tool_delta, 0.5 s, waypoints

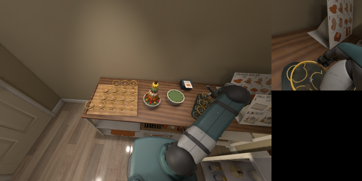R 709 725 527, -10 93 36, 97 0 26, 76, tips 15 3 125, 20 96 127, 4 92 125. Base. Camera 858, 0 77 64, 100 0 0

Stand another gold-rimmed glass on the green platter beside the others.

R492498521500500500486t500515500i500494501m500490499 B500500500
